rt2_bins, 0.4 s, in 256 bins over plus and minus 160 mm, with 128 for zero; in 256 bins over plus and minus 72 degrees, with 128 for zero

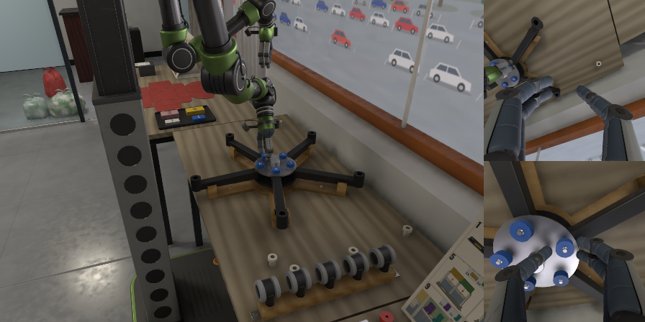R 346 48 97, 0 0 -100, 12 99 0, 36, tips 0 -27 145, 12 27 146, -12 26 146. L 449 299 361, 0 0 -100, 58 81 0, 36, tips 0 27 145, 12 -25 146, -12 -26 146. Base. Camera -85 -1026 740, 26 83 -50, 95 -32 -3

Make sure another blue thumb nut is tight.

0 136 128 151 129 128 133 181 128 128 128 128 128 128 128 128 128 128 128 128 128 128 128 183 128 128 128 128 128 128 128 128 128 128 128 128
